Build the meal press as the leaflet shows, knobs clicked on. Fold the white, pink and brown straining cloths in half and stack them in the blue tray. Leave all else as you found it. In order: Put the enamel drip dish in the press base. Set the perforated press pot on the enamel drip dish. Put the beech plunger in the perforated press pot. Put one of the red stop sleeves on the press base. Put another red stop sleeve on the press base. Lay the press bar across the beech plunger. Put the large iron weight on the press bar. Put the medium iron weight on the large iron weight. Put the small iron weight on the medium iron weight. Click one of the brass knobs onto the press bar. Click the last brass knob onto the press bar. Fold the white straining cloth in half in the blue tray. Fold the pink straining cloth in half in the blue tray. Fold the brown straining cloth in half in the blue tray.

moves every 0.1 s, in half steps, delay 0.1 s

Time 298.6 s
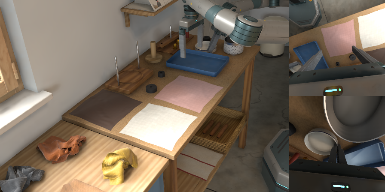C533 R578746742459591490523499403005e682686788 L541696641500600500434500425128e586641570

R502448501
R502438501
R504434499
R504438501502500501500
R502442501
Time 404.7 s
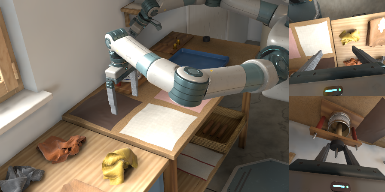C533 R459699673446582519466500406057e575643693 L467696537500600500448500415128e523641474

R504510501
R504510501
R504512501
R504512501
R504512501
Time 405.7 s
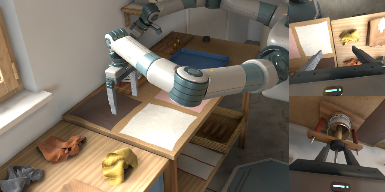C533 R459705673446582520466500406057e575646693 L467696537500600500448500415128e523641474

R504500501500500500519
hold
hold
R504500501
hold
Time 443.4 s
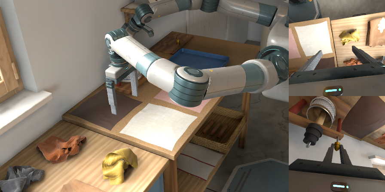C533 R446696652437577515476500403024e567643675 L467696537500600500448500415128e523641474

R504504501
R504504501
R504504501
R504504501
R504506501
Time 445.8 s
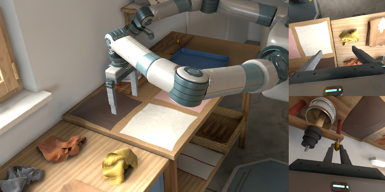C533 R446699652437576515476500403024e567645676 L467696537500600500448500415128e523641474

hold
R502506501
hold
hold
hold
R502508501
hold
R502510501
hold
R499512502
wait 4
R499514502
R499516502
hold
R499518502
hold
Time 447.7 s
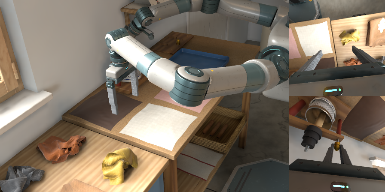C533 R446699652437576516476500403024e567645675 L467695537500600500448500415128e523641474

hold
R498518501
R497520503
hold
R497522503
hold
R497524503
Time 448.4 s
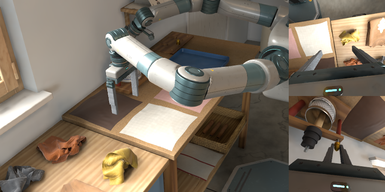C533 R446699652437576516476500403024e567646675 L467695537500600500448500415128e523641475

hold
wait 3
R499516502
R499512502
R499510502
R501506502
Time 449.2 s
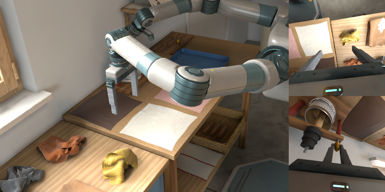C533 R446700652437576516476500403024e567646675 L467695537500600500448500415128e523641475

R502504501
R502500501
R504496501
R504494501
hold
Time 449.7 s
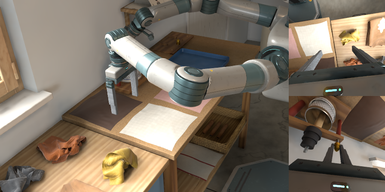C533 R446700652437576516476500403024e567646675 L467696537500600500448500415128e523641474

hold
R504492501
hold
hold
R504490501
hold
hold
R504496501
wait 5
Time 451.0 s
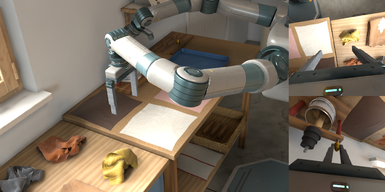C533 R446700652438577515476500403024e567645675 L467696537500600500448500415128e523641474

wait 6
R504498501500500500518
hold
hold
hold
hold
hold
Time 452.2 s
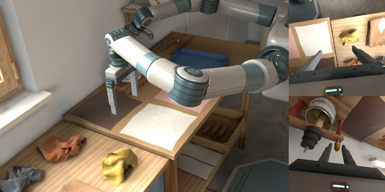C533 R446700652438577515476500403042e567646675 L467696537500600500448500415128e523641474

hold
hold
hold
R506498500
hold
hold
R504496501
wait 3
R521490498
R540480493
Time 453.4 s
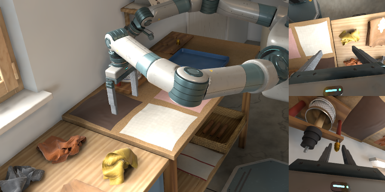C533 R446700652438577515476500403042e567645675 L467696537500600500448500415128e523641474

R568472486
R591466480
R613468482500502500500
R627470491500504500500
R634484519500510500500
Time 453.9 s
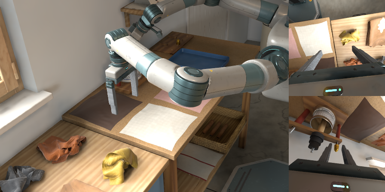C533 R458695649437576516476500403042e573637684 L467696537500600500448500415128e523641474

R631498550500516500500
R624514577498522499500
R615522593498524499500
R611530600498526499500
R607532605500528500497
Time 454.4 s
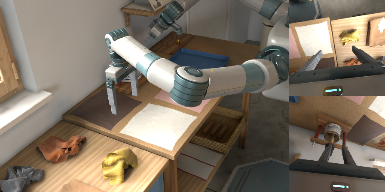C533 R482695658438576522466500406042e586629700 L467696537500600500448500415128e523641474

R604532609500528500500e563498570
R599532613502528501500
R593532618502528501500
R586534622502528501500
R576536626500528500500
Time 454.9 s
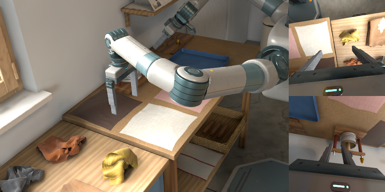C533 R501701679443575533450500414039e599629715 L467696537500600500448500415128e523641474

R568536632500528500500
R563536635500528500500e559526554
R559536637502528501500
R557536637502528501500
R554536638502528501500
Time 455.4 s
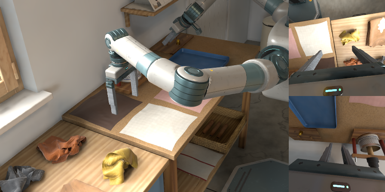C533 R515709704449575543435499424039e612633727 L467696537500600500448500415128e523641474

R554536638502528501500
R554538638502528501500e554532538
R555536636502528501500e551528533
R555536636502528501500
R555536636502528501500
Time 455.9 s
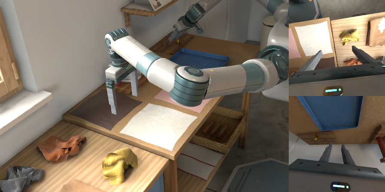C533 R525716731458574552422500438039e624640735 L467696537500600500448500415128e523641474

R555538636502528501500
R553540636501526502500
R547542634501524502500
R533552626502520501500
R517562615502516501500e500540508
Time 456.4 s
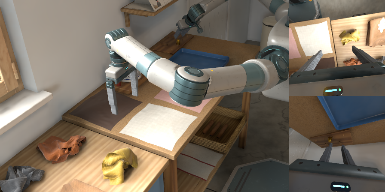C533 R534724757468574560412500453039e634646741 L467696537500600500448500415128e523641474

R498566595
R489564576
R485554554
R487542538
R491524523
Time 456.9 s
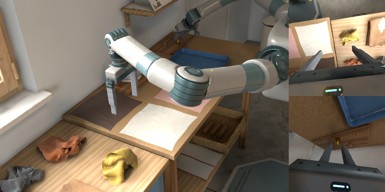C533 R535736776472573562409500459039e632654742 L467696537500600500448500415128e523641474

R497512512
hold
hold
hold
hold
hold
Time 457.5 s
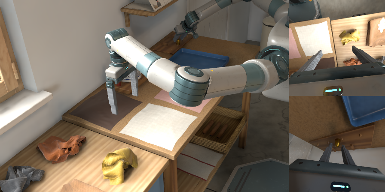C533 R534740779472573562409500459039e631657742 L467696537500600500448500415128e523641474

hold
R500498500
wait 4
R502504499
R502510499
R502516499
R502520501500502500500
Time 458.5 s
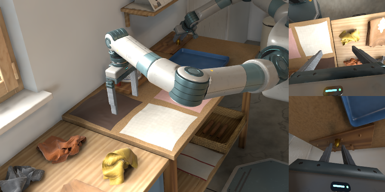C533 R533740779472573562409500459039e631657742 L467696537500600500448500415128e523641474

R502518501
R502516501
hold
hold
hold
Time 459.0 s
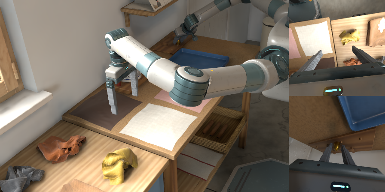C533 R533744779473573563408500460039e629659742 L467696537500600500448500415128e523641474

hold
R502498501500500500461
hold
hold
hold
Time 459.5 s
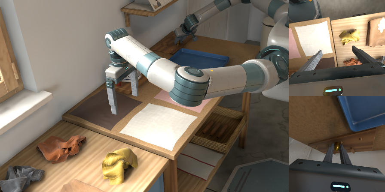C533 R533744779473573563408500460024e629659742 L467696537500600500448500415128e523641474

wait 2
R505482497
R507462496
R511434491
R512414480
R509408453
R503414424
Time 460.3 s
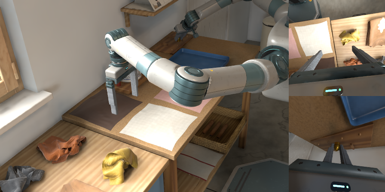C533 R534736778473573563408500460024e632655742 L467696537500600500448500415128e523641474

R498428398e480448482
R494438382
R492444375
R493448373
R491450373
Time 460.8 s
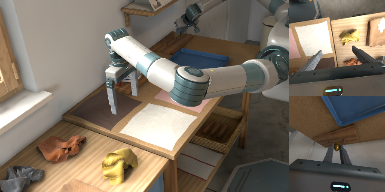C533 R533722759472573563408500460024e630645739 L467696537500600500448500415128e523641474

R491452371
R489452372
R487452371
R480450374e430458447
R473450376e424458439
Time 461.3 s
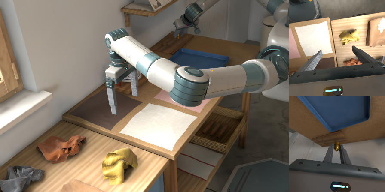C533 R531713734473573563408500460024e620638733 L467696537500600500448500415128e523641474

R462452379e420460431
R452452382
R441454387
R431454393
R424456395
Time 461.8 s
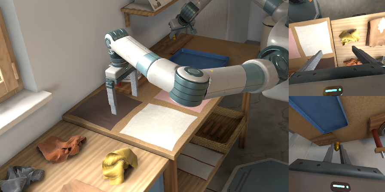C533 R523704711473573563408500460024e605630720 L467696537500600500448500415128e523641474

R419456398499500502500
R416458401
R415458403
R412458408
R407460417499502502500
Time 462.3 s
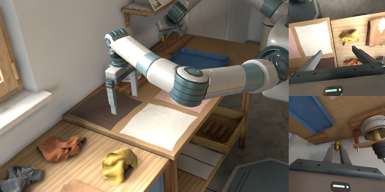C533 R506696691473573563408500461024e588627702 L467696537500600500448500415128e523641474

R397468452
R390476492
R394486536
R404494566
R422500576
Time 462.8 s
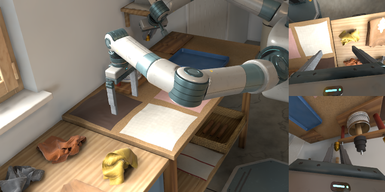C533 R486690682474574562408500462024e576631685 L467696537500600500448500415128e523641474

R436504571
R458514552
R476522533
R491520516
hold
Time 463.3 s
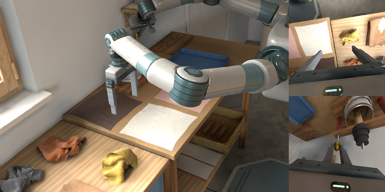C533 R473692694474574562408500462024e572637681 L467696537500600500448500415128e523641474

hold
R503498503
hold
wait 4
R506496502
hold
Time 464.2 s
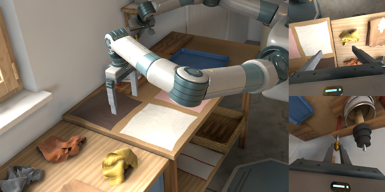C533 R473694695473573563408499461024e571639682 L467696537500600500448500415128e523641474

hold
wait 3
R504502499
R504504499
R504506499
R504506501
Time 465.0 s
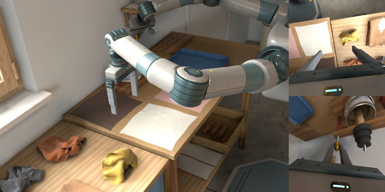C533 R473694695473573563408499461024e572639682 L467696537500600500448500415128e523641474

R504506501
R504506501
R504506501
R504506501
R504506501
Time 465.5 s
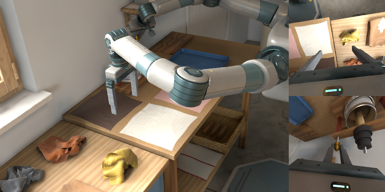C533 R473696695473573563408499461024e571639682 L467696537500600500448500415128e523641474

R504506499
R504506499
R504506499
R504506501
R504504501
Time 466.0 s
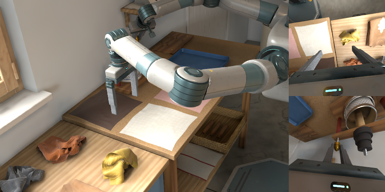C533 R473697695473573563408499461024e571640682 L467696537500600500448500415128e523641474

R504502501
hold
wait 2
R504500501
hold
R504502501
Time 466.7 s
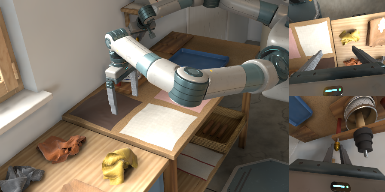C533 R473698695473573563408499461024e571641683 L467696537500600500448500415128e523641474

R504502501
R504504501
R504506501501500498500
hold
R504508501
hold
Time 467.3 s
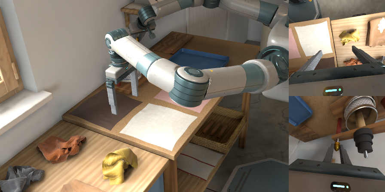C533 R473699695473573563408500461024e571641682 L467696537500600500448500415128e523641474

hold
R504510501
R504512501
R504514501
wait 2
R504516501
R503518503
R504518501
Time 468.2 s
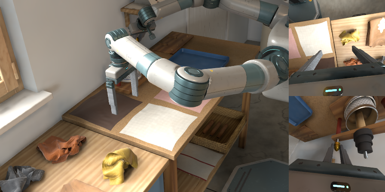C533 R473699695473572564408500461024e571641682 L467696537500600500448500415128e523641474

hold
hold
R503520503
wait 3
R503520503
R503522503
R503524503
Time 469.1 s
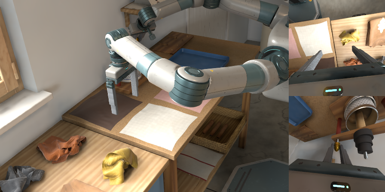C533 R473699695473572564408500461024e571642682 L467695537500600500448500415128e523641475

hold
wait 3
R504514501
R504512501
R504510501
R504506501
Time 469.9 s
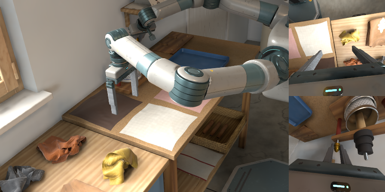C533 R473700695473572564408500461024e571642682 L467696537500600500448500415128e523641475

R504504501
R504500501
R504498501
R504496501
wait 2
R504494501
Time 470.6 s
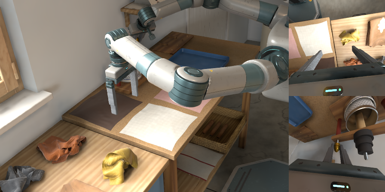C533 R473700695474573563408500461024e571642682 L467696537500600500448500415128e523641474

hold
hold
hold
R504492501
hold
hold
R504496501
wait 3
R504498501500500500518
hold
R504498499
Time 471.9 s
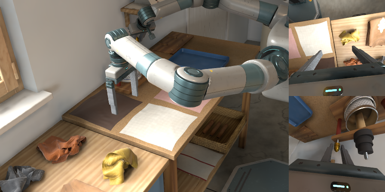C533 R473700695474573563408500461042e571641682 L467696537500600500448500415128e523641474

hold
hold
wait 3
R510494486 L502500515499500502497
R517488470 L501502534501500502491
R529480444 L498506560503500505500
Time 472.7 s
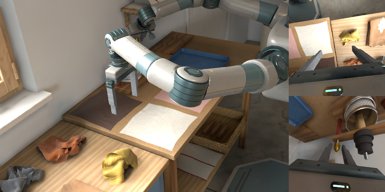C533 R473700695474574563408500461042e571641682 L467696537500600500448500415125e523641474

R539476422499500502500 L497510582505500505492
R547474401 L496514601504500507500e463490556
R557474389500498500500 L494516615506502508492e458490567
R569484389497492497500 L492518623505502510500
R585494393493486494503 L493518627505502510492
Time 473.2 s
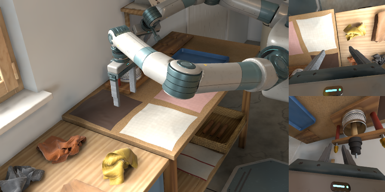C533 R480696680473573563408500461042e572636680 L466698553496600502448500415103e518638483

R600508406488478492500 L499520629507500510500
R610516415484472489500 L505522628507500510492
R616524421483468487500 L512526626507500510500e468488576
R618528421483466487503 L519530624507500510492e470490577
R620530422483466487500 L529536618507500512500e475488574
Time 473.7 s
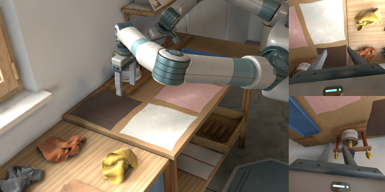C533 R497697660468578553415501448045e577629685 L465703577490599506447500415087e511635498

R618532421483466487500 L538540615509500513492
R613536416483466487500 L547544611509500513500
R607540410485468487500 L553544607509500511493
R593548402487472488500 L558546604509500511500e479500573
R582556394489476488500 L558548602509500511493e482498578
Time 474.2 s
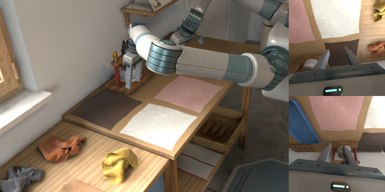C533 R519704644464586537429500430048e582629693 L472711600482598510448499415064e506634511

R569562391491478489500 L563548601509500511500
R559566388494480492500 L565548600507500510496
R552564390495482495500 L569544593506500508500
R549562393495484495500 L571540585504500507500
R543554406495486495500 L571534572e492502579
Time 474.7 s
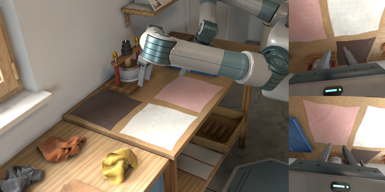C533 R532716623464589527440500420048e575634685 L483720619475596515448500415053e503633527

R538548419495488495500 L565526558501502502497e496500572
R529536435497492497500 L554520544e499500556
R522528452499494498500 L543514533e498502543
R515516469498496499500 L527508520
R508508486
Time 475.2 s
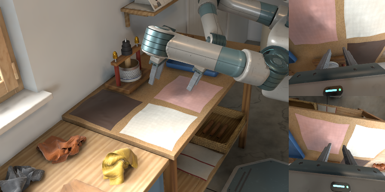C533 R538725608465591522447500415048e568640673 L495726630473595516447499415050e503633541

hold
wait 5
L504496501
hold
hold
B500503500
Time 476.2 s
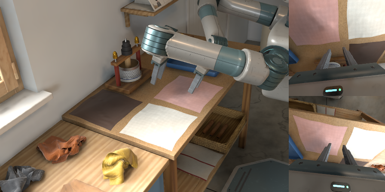C533 R539726606465591521448500415048e567641672 L496727632474595516447500415050e502633542

B499513500
B497527500
B495541499
B494552499
L500498494 B494559500
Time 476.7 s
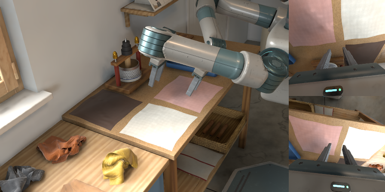C533 R535726598465591521447499415048e563641663 L493726624473595516447499415050e498633533

B494561500
B494560500
R503498503 B494555499
B495547499
B496536500
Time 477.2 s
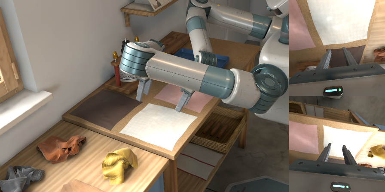C533 R521726568465591522447500415048e550641635 L478726594474595516447500415050e484633505

B497523500
hold
hold
R505500504 L505500504 B500500500
R502510499 L502510501
